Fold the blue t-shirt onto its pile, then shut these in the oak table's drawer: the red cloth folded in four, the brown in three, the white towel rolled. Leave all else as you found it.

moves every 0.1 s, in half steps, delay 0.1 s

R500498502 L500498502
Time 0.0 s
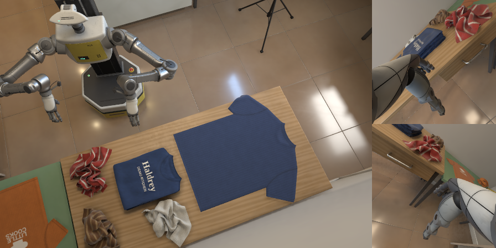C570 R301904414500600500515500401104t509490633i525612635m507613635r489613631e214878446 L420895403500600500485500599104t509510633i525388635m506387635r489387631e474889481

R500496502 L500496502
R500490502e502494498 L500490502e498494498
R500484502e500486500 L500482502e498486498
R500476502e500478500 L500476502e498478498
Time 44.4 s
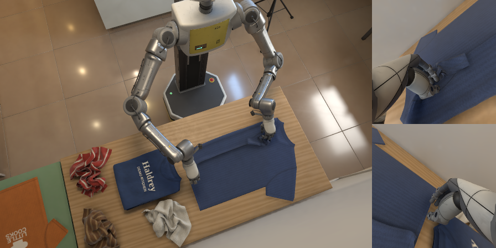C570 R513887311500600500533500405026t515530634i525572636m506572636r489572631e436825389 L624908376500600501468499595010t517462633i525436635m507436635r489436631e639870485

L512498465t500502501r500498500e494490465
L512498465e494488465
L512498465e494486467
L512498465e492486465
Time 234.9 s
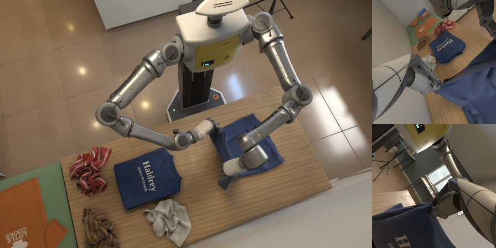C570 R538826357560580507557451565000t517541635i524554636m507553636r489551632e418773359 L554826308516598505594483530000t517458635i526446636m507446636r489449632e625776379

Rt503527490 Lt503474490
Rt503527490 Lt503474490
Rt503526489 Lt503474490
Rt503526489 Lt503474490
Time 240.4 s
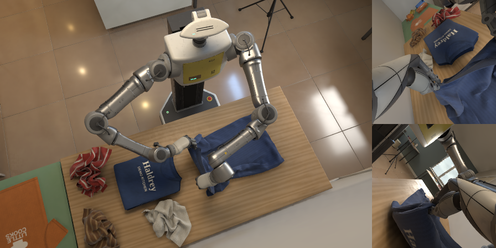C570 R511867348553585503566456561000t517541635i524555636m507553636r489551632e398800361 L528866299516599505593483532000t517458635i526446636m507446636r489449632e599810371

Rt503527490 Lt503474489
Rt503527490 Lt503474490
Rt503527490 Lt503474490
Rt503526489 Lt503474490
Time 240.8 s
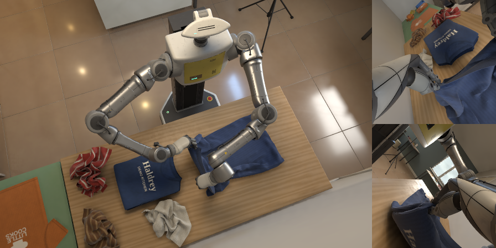C570 R510867348554584503566456561000t517541636i524555636m507553636r489551632e398800361 L526867299517598506593483532000t517459635i526446636m507446636r489449632e597811371

Rt503526489 Lt503474490
Rt503526489 Lt503474489
Rt503526489 Lt503474489
Rt503527490 Lt503474490
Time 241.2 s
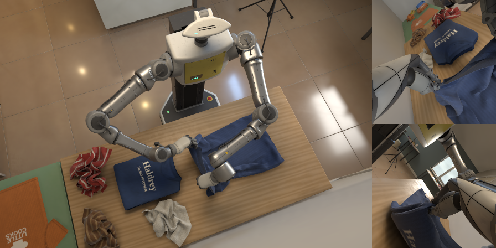C570 R511867348553585503566456561000t517541635i524555636m507553636r489551632e398800361 L528867299516599505593483532000t517458635i526446636m507446636r489449632e598811371

Rt503527490 Lt503474490
Rt503527490 Lt503474490
R504510502498500502500t503526489 L503510504t503474490
R502528504498502504500t503526489 L502528504500500502500t503474489
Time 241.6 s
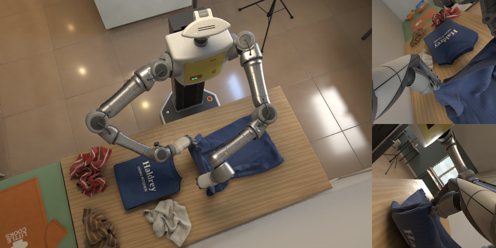C570 R511867348553585502566457561000t517541636i524555636m507553636r489551632e398800361 L527867299516599505593483532000t517458635i526446636m507446636r489449632e598811371

R502540504495502505500t503526489 L502540502t503474489
R500544502495502505500t503526489 L502544502498500502500t503474490
R500542504495502505500t503527490 L500544504498500504500t503474490
R502542504495502505500t503527490 L502544504t503474490
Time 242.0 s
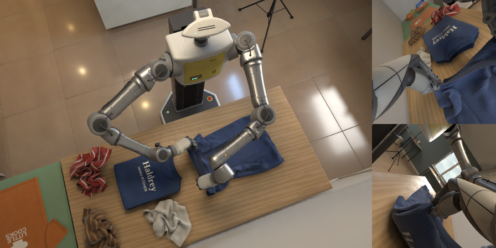C570 R510876348550586500568461561000t517541635i524555636m507553636r489551632e399804360 L527876299515599505593484532000t517459635i526446636m507446636r489449632e597816372

R502542504495502505500t503527490 L502542504498500502500t503474490
R502542504493502507500t503526489 L502542504498500504500t503474489
R502542504493502507500t503526489 L502542504t503474489
R502542502495502505500t503526489 L502542502t503474490
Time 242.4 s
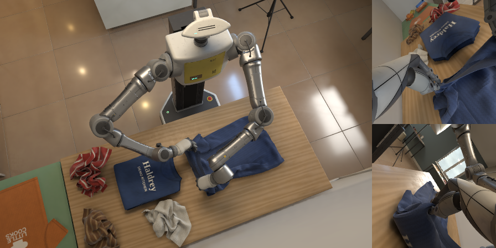C570 R510887348546589495571467562000t517541635i524555636m507553636r489551632e401809358 L527887299512599504594487532000t517458635i526446636m507446636r489449632e596824374

R500542502496500503500t503526489 L500542502498500502500t503474490
R500542502498500504500t503526490 L500544504498500504500t503474490
R500542502498502504500t503527490 L502542502498500504500t503474490e483520504
R500542502498500504500t503527490 L500542504t503474489
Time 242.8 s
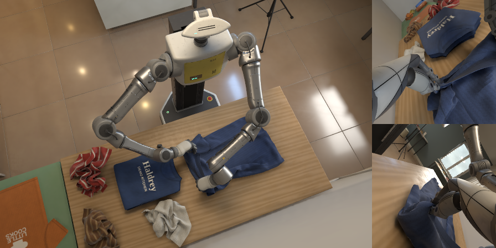C570 R510897348544590493572470562000t517541635i524555636m507553636r489551632e403815358 L527897299510599503594489532000t517458635i526446636m507446636r489449632e594829375

R498542502498500504500t503527489 L500542504500500504500t503474489
R500542504t503526489 L500542502t503474490
R500530502498500502500t503526489 L500532502498500502500t503474490
R500512502t503526489 Lt503474490
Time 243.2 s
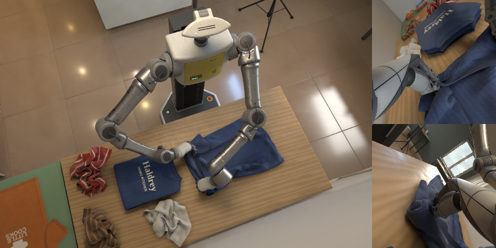C570 R510906348542590492573472563000t517541635i524555636m507553636r489551632e405819358 L527906299508600503594491532000t517459635i526446636m507446636r489449632e591833376

Rt503526489 Lt503474490
Rt503526490 Lt503474490
R502498502t503526490 Lt503474490
Rt503527490 Lt503474490
Rt503527490 L502500504t503474490
Rt503526490 Lt503474490
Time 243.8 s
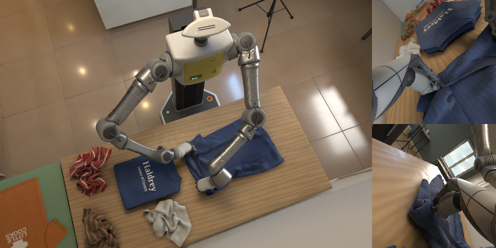C570 R510907348542590491573472563000t517541636i524555636m507553636r489551632e405820357 L526907299508600503594491532000t517459635i526446636m507446636r489449632e590834377

Rt502522491i499488495m500495496r500503500 Lt502479492i496510496m500506497r500497500
Rt500507496i501501499m500506499r500508500 Lt500494496i498498499m500495498r500492500
Rt498491499i501514501m500514500r500518500 Lt498509498i500485500m500487499r500482500
Rt498485500i500517501m499517500r500522501 Lt498514499i500483500m499484499r500481500
Rt497482500i499519500m500516500r500514500 Lt497517500i499481500m500485500
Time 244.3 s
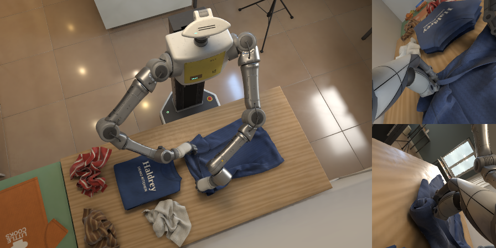C570 R510907348542590492573472563013t516536634i525566637m507565636r489568632e405820357 L526907299508600503594491532013t516464634i526434636m507436635r489433632e590834377

Rt498490500i499509499m500509500r500507499 Lt498510500i499490499m500490500r500493500
Rt500497500i499503499m500503500r500501499 Lt500503500i500497499
Li500501500
Rt500501500 Lt500499501m500500501
Lt500496500r500503500
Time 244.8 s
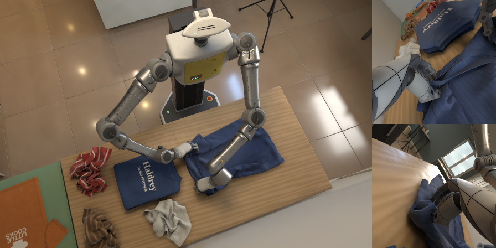C570 R510907348542590491573472563031t515527634i524574636m506574636r489574631e405820357 L526907299508600503594491532031t515473634i525426635m507426635r489426632e590834377

Lt501491498i500502499m500502499r500504500
Lt501489498i500504499m500503499r500504500
Re507486489 Lt500494499i500502499r500503500
Re517472478 Lt499500500m500500501
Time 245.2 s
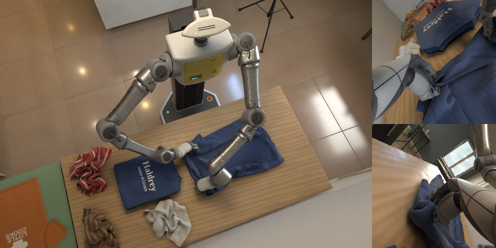C570 R510907348542590492573472563030t515527634i524574636m506574636r489574631e405820357 L526907299508600503594491532019t516464633i525428635m507429634r489430632e590834377

Re519462474 Lt499503501i500499501m500500501
Re523462473 Lt499503501r500501500
Re523464475 Lt499503501
Re525462475 Lt500501501r500502500
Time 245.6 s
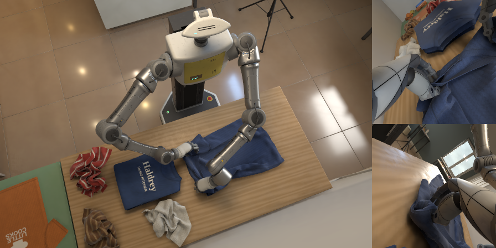C570 R510907348542590492573472563030t515527634i524574636m506574636r489574631e409813353 L526907299508600503594491532022t516467634i525427635m507429635r489432632e590834377

Re527462475 Lm500501500
R498498502e522468481 L498496502500500502500
R490498501e511484491 L492498501500500504500i500501500r500501500
R484498498e496490502 L486498498497500506500m500501500r500501500
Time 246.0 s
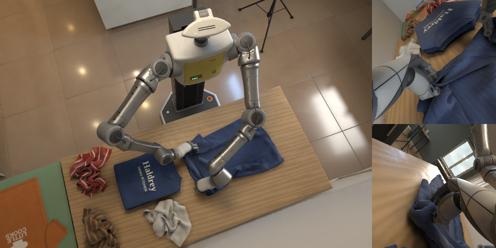C570 R509907348542590492573472563030t515528634i524574636m506574636r489574631e413805348 L526907299507600503594492532022t516467634i525428635m507430635r489433632e590834377

R480498498e494492503 L484498498497500508500
R482498498e498496502 L484496498497500508500r500501500
R484498498e498496502 L484496498497500508500t500499500i500501500
R488488501501502506500e500482498 L488488501497498506500
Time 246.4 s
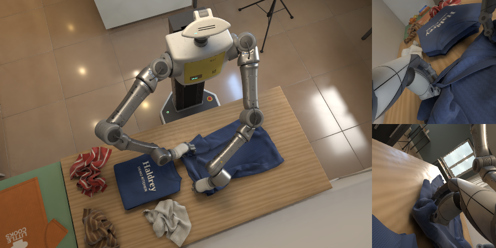C570 R505906347542590491573472563030t515528634i524574636m506574636r489574631e412803349 L522906297502600501595498532021t516467634i525428635m507431635r489434632e588835377

R496464502502508516500e511448489 L496464503498494504500e519492496
R504444500505510525500e528420481 L502444502500490502500m500501500r500501500
R508438503507510529500 L503440504500488500500
R510440499507514525500 L513440512500486500500t500502500i500501500m500499500r500495500
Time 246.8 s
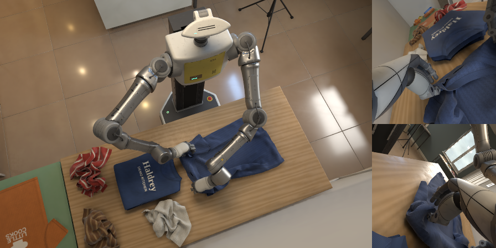C570 R504898346529595492579481558030t515527634i524574636m506574636r489574631e413793348 L521899297500600500593500537020t516466634i525429635m507431635r489435632e592833376

R517434492508522517500 L537434529500482498500t499506500i500497500m500495500r500492500
R522430486509528513500 L555432543502478496500r500492500
R524430485507532511500 L563432548504478497500r500495500
R524430485507532509500 L563430548504478498500
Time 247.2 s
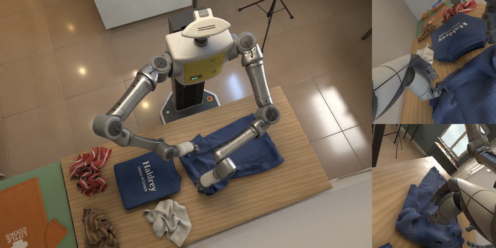C570 R506884344515599494590489542030t515527634i524574636m506574636r489574631e418776347 L529884303502600501586498551028t515472634i525427635m507427635r489428632e607828378

R524430485507530509500 L563430546504478497500
R524432485505530511500 L563432544504478497500
R524432483505530511500 L563432546504478497500e564462524
R524432483507530509500 L561432546505478495500
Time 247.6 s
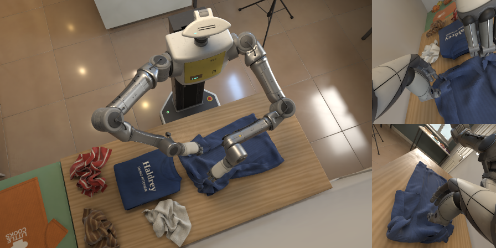C570 R511870340507600496598494518030t515527634i524574636m506574636r489574631e421763349 L543870313504600503576495565029t515472634i525426635m507427635r489426632e625823384

R524432485507530509500 L559432543505478495500
R522440486505528509500 L562442542504480497500
R521458490503522506500e523464509 L574460541504484498500
R521474490501520506500e514488502 L584474542504486498500
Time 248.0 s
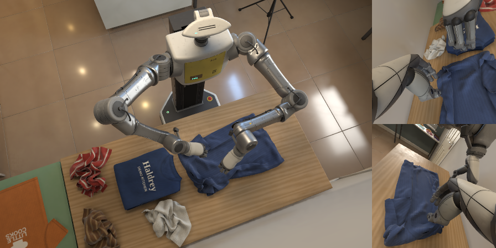C570 R516856336501600500600500496030t515527634i524574636m506574636r489574631e428748353 L556856322505600505565492576029t515472634i525426635m507427635r489426632e638815391

R521480494501520506500e510498497 L588480543504486498500
R525478493499520506500 L586480542504486498500
R523478493500518504500 L586478542504486498500
R521478492500518504500 L588478543502486498500
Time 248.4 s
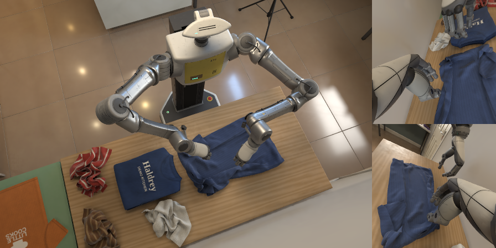C570 R521852334496600502598504481030t515527634i524574636m506574636r489574631e430746353 L575852331505600508556491582029t515472634i525426635m507427635r489426632e652811404

R521480492500520504500 L588480543502486498500
R523480493500520504500 L586480542504486498500
R523480491502520504500e523494493 L586480542504486498500e540466569
R521478490502520504500e519500490 L588480543504486498500
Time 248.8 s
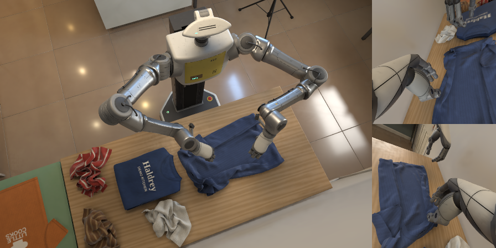C570 R525847332493600504594507467030t515527634i524574636m506574636r489574631e433745353 L594847340505599509547489588029t515472634i525426635m507427635r489426632e663806419

R521478492500520504500e515506490 L586478542502486498500
R521478492500520504500e516508488 L584478540502486498500
R521478490502518504500e520504488 L584480542504486498500
R521478490502518504500 L584478542504486498500
